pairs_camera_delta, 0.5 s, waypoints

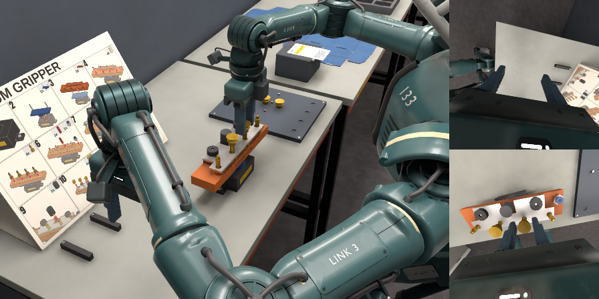R 44 -55 1038, 0 80 60, 46 -53 71, 33. L -134 113 730, -2 81 59, -88 -30 38, 76. Base. Camera 699, 0 -80 -60

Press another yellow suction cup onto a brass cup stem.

R: position x=+9 y=-32 z=+5 grip=+6 | L: position x=+0 y=+0 z=+0 | base forward=+0 left=+0 turn_left=+0.0
